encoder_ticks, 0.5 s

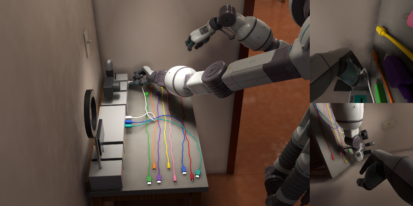R joints 0 31 18 131 30 -76 -40, 518 -458 230, 34 -49 -81, 82 57 0, 7, tips 21 39 153, 24 77 155, 9 54 93. L joints 61 -19 -85 26 -57 -20 63, 839 -372 41, 86 6 -51, -23 93 -28, 0, tips 16 -44 152, 25 -73 154, 9 -55 78. Torso joints 563. Base. Camera 327 1274 1084, 19 -80 -57, -98 -21 -4
2045,2403,2256,3536,2390,1184,1597,7,21,39,153,24,77,155,9,54,93,2738,1827,1083,2344,1397,1822,2769,0,16,-44,152,25,-73,154,9,-55,78,563,0,0,2048

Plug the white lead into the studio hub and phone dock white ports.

2049,2404,2252,3530,2389,1185,1596,7,21,38,153,24,77,155,9,54,92,2753,1789,1052,2247,1288,1847,2924,0,25,-80,136,31,-39,138,9,-56,78,563,0,0,2048
